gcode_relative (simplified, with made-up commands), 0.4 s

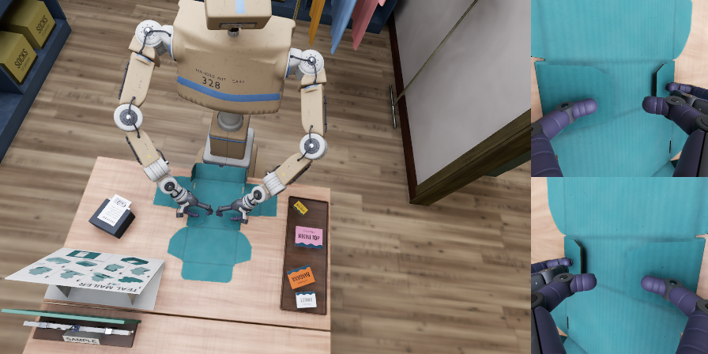R 490 -37 30, 21 60 -77, 5 -80 -60, 45, tips 0 -31 130, 0 30 131. L 487 55 31, 27 -57 -78, 4 -80 60, 45, tips 0 31 130, 0 -31 131. Base. Camera 878 110 1303, -43 7 -90, -11 99 13

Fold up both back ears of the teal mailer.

T1 G91 G1 X7.1 Y-7.8 Z6.3 A-8.8 B-2.1 C-1.1 S31.2
T1 M100 (thumb) 0.0 7.0 -0.2
T1 M100 (index) 0.0 -8.2 -0.6
T2 G91 G1 X0.8 Y4.4 Z27.0 A7.9 B0.8 C0.5 S48.4
T2 M100 (index) 0.0 -1.0 -0.4
